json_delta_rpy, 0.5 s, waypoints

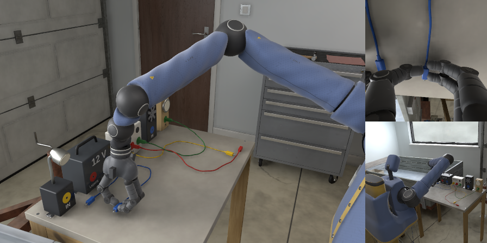R 774 178 16, 0 13 -99, -100 -9 -1, 6, tips 0 -16 158, 15 10 158, -15 13 159. Base. Camera 254 779 667, 41 -81 -42, -89 -46 2

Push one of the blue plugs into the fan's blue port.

{"arm": {"position": {"x": 1.7, "y": -78.0, "z": 72.4}, "rotation": {"roll": 9.6, "pitch": -15.8, "yaw": -17.2}, "grip": 0.00, "thumb": {"thumb_x": 0.0, "thumb_y": 19.9, "thumb_z": -13.1}, "index": {"index_x": 0.0, "index_y": -15.0, "index_z": -8.0}, "middle": {"middle_x": 0.0, "middle_y": -18.0, "middle_z": -9.1}}}
